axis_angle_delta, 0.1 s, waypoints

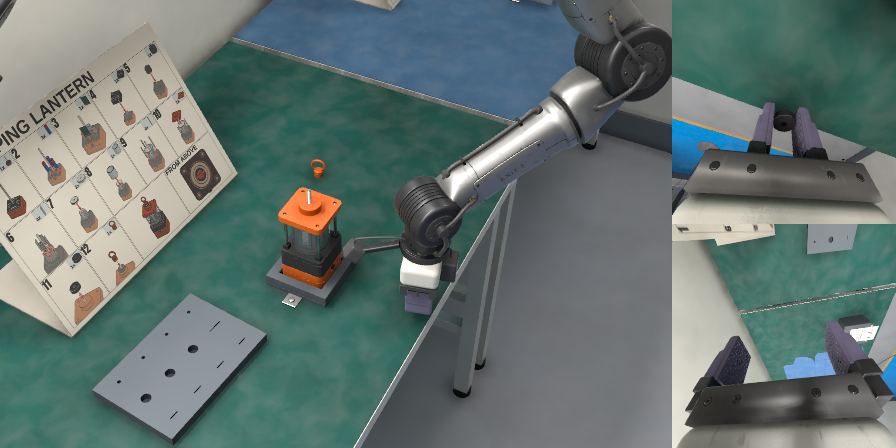R 576 -150 389, 0 0 -100, 0 100 0, 94. L 180 275 35, 1 0 -100, -97 -26 -1, 25. Base. Camera 1008 584 1046, -63 -34 -70, -47 88 -1

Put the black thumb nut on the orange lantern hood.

right position: 0.0 0.0 0.0
left position: 0.0 -0.4 4.8; rotation: -0.45 0.89 0.02 0.5; gripper: 1.9
base: -0.1 0.0 0.0
